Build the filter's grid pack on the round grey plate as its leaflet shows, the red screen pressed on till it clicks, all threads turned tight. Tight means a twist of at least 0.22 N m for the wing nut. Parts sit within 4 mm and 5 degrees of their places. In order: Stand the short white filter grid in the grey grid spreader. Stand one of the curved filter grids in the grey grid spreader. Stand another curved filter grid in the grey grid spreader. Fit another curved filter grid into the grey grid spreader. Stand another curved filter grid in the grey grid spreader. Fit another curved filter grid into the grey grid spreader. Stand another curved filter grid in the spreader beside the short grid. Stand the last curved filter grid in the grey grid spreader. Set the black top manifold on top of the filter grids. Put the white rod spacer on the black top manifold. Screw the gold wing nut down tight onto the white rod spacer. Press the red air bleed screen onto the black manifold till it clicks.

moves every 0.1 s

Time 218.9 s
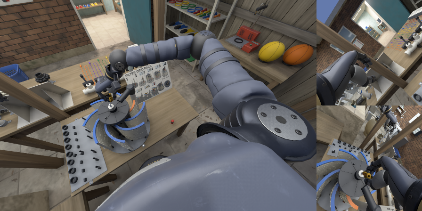C558 R437609330500600500402500479013t514531624i523558625m505560625r490543556l478542551e540553350 L316606317467586538518545413034t515478624i523429625m506429626r490460566l478461560e367543212 E470558

R479496494500488500500e475504497
R488508497500493500500e486506498
R496510499e494506499
hold
R501499500
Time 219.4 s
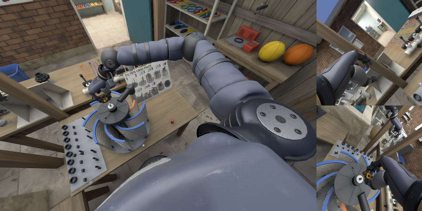C558 R432610329500600500405500470013t514531624i523558625m505560625r490543556l478542551e533555348 L316605317467586538518546413034t515478624i523429625m506429626r490460566l478461560e367543212 E470558

Rt502513496i499494498m501492497
hold
Rt502514496
R500501500
R501507500500500502500
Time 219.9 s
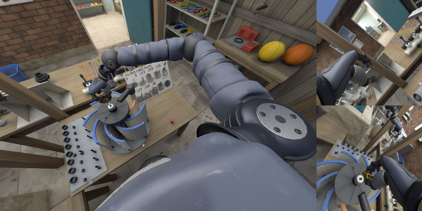C558 R432611329500600500405500470013t514531624i524558625m507560625r490543556l478542551e533555349 L316605317467586538518545413034t515478624i523429625m506429626r490460566l478461560e367543212 E470558

R502513499500500503500
R502516499500500503500
R501515499
R501513500
R500511500
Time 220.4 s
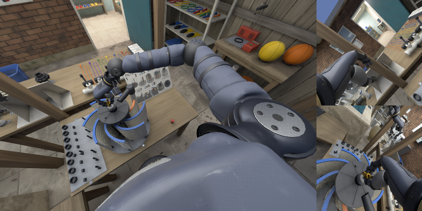C558 R432618328497600500405497470013t514531624i524558625m507560625r490543556l478542551e534560348 L316605317467586538518545413034t515478624i523429625m506429626r490460566l478461560e367543212 E470558

R500511500
R501511500t503515496
R501507500
R500502499
Rt503516495i499493497m499491496
Rt504518494i498492497
Rt504520493i498492497m499489495
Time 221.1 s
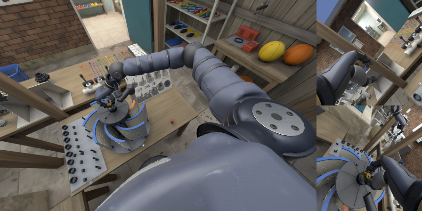C558 R432622328497600500405497470013t514531624i524558625m507560625r490543556l478542551e534562348 L316605317467586538518546413034t515478624i523429625m506429626r490460566l478461560e366543212 E470558

hold
R500501500500502500500
R500501500500514500500
R501502499499527500500
R501502499499533500500
R501501499498535500500
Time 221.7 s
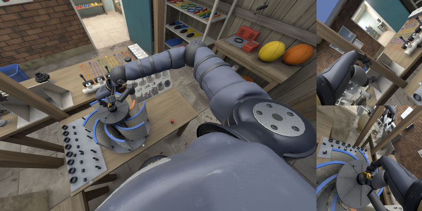C558 R433622328496600500400496502012t514532624i523558625m507561625r490543556l478542551e535562348 L316605317467586538518546413034t515478624i523429625m506429626r490460566l478461560e367543212 E470558

R500501500498535500500
R500501500499533500500
R501501499500521500500e491507497
R501501499500508500500
hold
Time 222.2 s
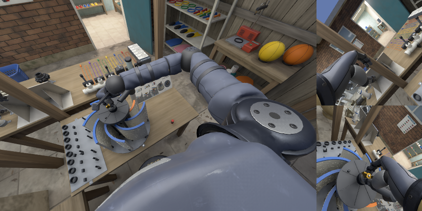C558 R432622329496600500411496544012t514532624i523558625m507561625r490543556l478542551e532566347 L316605317467586538518545413034t515478624i523429625m506429626r490460566l478461560e367543212 E470558

hold
R500500499t503514496i499494498m499491496
R499500499500500499500t501505499i500498499m500497499
R495498499500500498500t500499500i500501500m500501500
R492497499500500498500t500498500i500502500m500502500
R489496499500500498500t500498499i500504500m500504500
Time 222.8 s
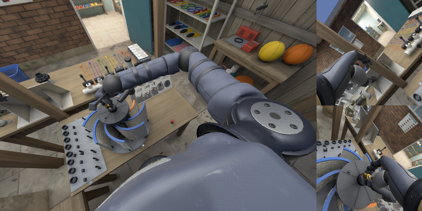C558 R431622328498600500410498545016t514528624i523558625m507561625r490543556l478542551e529566346 L316605317467586538518545413034t515478624i523429625m506429626r490460566l478461560e366543212 E470558

R487496499t501499499i500505500m500505500
R481497497t501492499i500514500m500512500r500498504l501498503
R475498497t502484499i500521501m500519500r500499503l501497505
R474499505500500500500t502483499i500519500m500517500r500498507l501498506e477495494
R477500515t502487499i500511500m499510500r500500504e482495495
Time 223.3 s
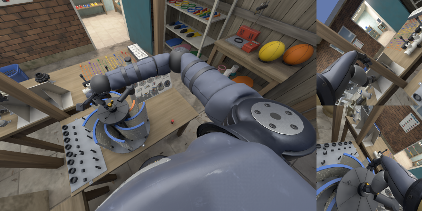C558 R421621328500600500410500545060t515506624i523580626m507581625r490541560l478539555e519565344 L316605317467586538518546413034t515478624i523429625m506429626r490460566l478461560e366543212 E470558

R488500524r500500504l500500504
R500500527t501500500r500500502l500500502
R514500525t499503501r500500502l500500502
R523500518t496505501l501500501
R529501507t493503500r500499501
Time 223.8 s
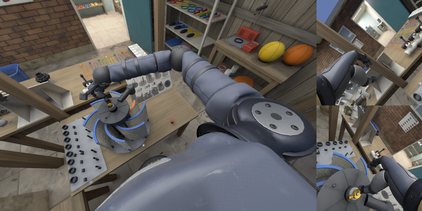C558 R422620339499600500411499545062t521507624i524584625m506584625r490541565l478539559e523564346 L316606317467586538518546413034t515478624i523429625m506429626r490460566l478461560e367543212 E470558

R529502494t492500500r500499501
R522501481t494499500
R511501473e503499501
R496500473
R484500477t502499500
